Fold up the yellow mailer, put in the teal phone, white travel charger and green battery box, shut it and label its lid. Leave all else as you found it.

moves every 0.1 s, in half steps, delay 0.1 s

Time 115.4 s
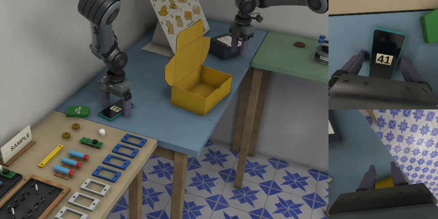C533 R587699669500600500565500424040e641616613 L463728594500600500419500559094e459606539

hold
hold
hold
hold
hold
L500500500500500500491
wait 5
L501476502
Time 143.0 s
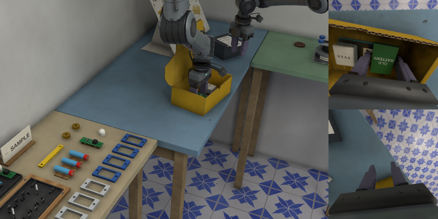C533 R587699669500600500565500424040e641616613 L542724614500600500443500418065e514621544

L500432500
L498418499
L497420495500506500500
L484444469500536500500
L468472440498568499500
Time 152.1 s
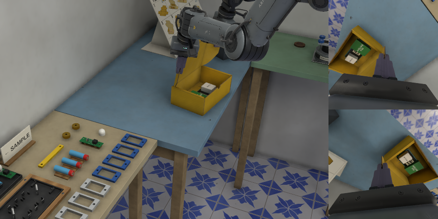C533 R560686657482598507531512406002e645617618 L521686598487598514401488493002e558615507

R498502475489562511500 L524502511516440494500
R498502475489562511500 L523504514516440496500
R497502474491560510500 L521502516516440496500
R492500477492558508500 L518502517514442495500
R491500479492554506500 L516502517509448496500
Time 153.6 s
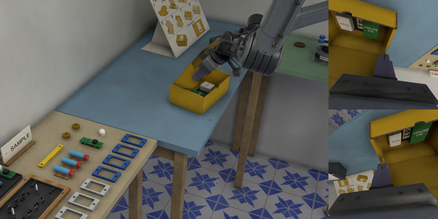C533 R564695641449578535440497420002e673616605 L536695600449579534448503415002e566619500

R512530493519500528500 L513532491519500530500
R509524496517500523500 L507524496516500525500
R505512497509500513500 L504514499508500515500
hold
L500502500
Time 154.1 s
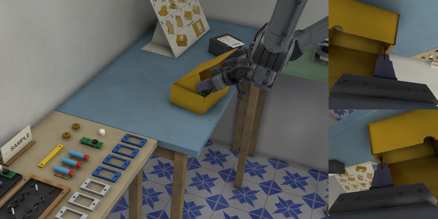C533 R567702640432557547441496419002e674617599 L539701598432557546446504416002e574619506

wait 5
R501498498
hold
hold
hold
L502500501
R500498500e507506498 Le495510497
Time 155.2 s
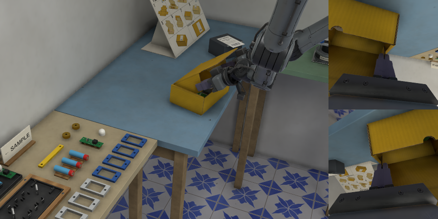C533 R567701639433557547441496419002e674617599 L539701598432558546447504416002e574619505

Re513516499 Le489522489
Re518522503 L500500500e488530484
Re519524505 Le488534484
Re519526505 Le488536484
Re517526505 Le489534487
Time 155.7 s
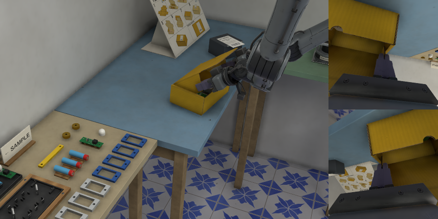C533 R567701639433557547441496419002e677621599 L539701598432558545447504416002e571625502

Re515522504 Le492530490
R500500500e510516503 L500502500e495522495
Re506510502 Le498512499
hold
hold
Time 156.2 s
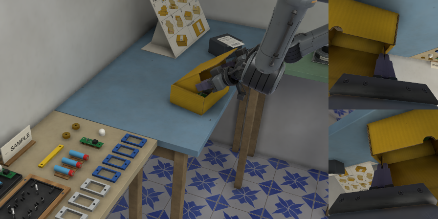C533 R567702639433557547441496419002e681626600 L539702598432558546447504416002e569632499

hold
R500500500500500500512
hold
hold
hold
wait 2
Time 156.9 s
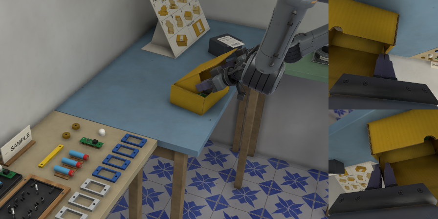C533 R567701640432557547441496419014e681626600 L539702598432558545447504416002e569632499

R502500499
R504496501
R513488497
R533478486
R549474496502496494500
R549478540509488484500
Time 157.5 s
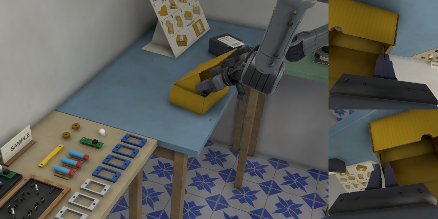C533 R570699638432557547441496419014e685624600 L539702598432558545447504416002e569632499

R521484578516476469500
R477492587523462454500
R442498578527450445500 L499498502
R424500567525444445500
R413504553523442446500
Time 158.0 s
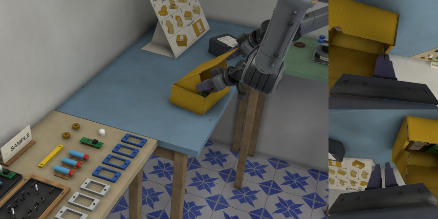C533 R570695655442571539470526408014e684619621 L539702598432558545447504416002e569632499

R405504537520438447500
R401506515516436448500
R401508498513434452500
R403512476508430455500
R410514455503428457500
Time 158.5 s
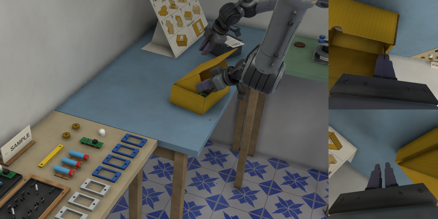C533 R545697663463589526542541419014e648619637 L539702598432558545446504416002e569632499

R421516438501440465500
R440520424501466482500
R456532418500488494500
R471548424
R480556443500500500500
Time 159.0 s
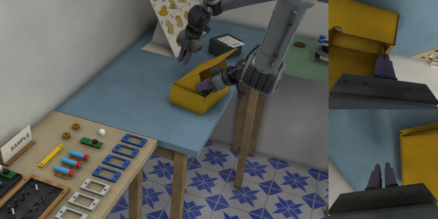C533 R525703646478597514580526446014e617616633 L539702598432558545446504416002e569632499

R496560470
R505548491
R507524498
hold
R500500500
